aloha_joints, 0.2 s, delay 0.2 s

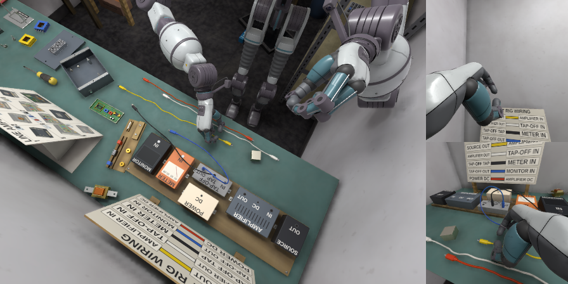R joints 33 45 -47 118 18 -50 81, 599 -78 836, 10 55 -83, 99 -16 1, 5, tips 24 40 133, 26 77 135, 9 55 92. L joints 50 29 -23 134 10 -64 62, 688 70 1310, 68 -51 -52, -69 -21 -70, 5, tips 24 -40 133, 27 -77 135, 8 -54 93. Torso joints 529. Base. Camera 908 -16 1650, -32 -9 -94, -33 94 3
[0.872, 0.504, -0.404, 2.334, 0.176, -1.118, 1.079, 0.04, 0.024, -0.040, 0.133, 0.027, -0.077, 0.135, 0.008, -0.054, 0.093, 0.583, 0.787, -0.826, 2.052, 0.317, -0.874, 1.421, 0.04, 0.024, 0.040, 0.133, 0.026, 0.077, 0.135, 0.009, 0.055, 0.092, 0.529, 0.000, 0.000, 0.000]

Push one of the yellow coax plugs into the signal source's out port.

[0.871, 0.504, -0.404, 2.334, 0.175, -1.117, 1.079, 0.04, 0.024, -0.039, 0.134, 0.026, -0.077, 0.135, 0.009, -0.054, 0.093, 0.581, 0.709, -0.844, 2.009, 0.248, -0.897, 1.438, 0.04, 0.024, 0.040, 0.133, 0.026, 0.077, 0.135, 0.009, 0.055, 0.093, 0.529, 0.000, 0.000, 0.000]
